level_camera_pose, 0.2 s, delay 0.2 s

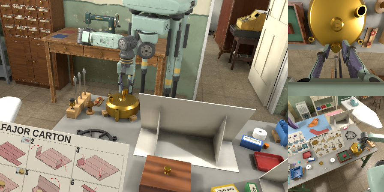R -55 582 1151, 0 100 0, -99 0 15, 35. Base. Camera 1485, 3 47 88, 100 -7 0
R486645538500600500401500515035 B500500500

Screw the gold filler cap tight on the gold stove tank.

R486646538500600500428500430035
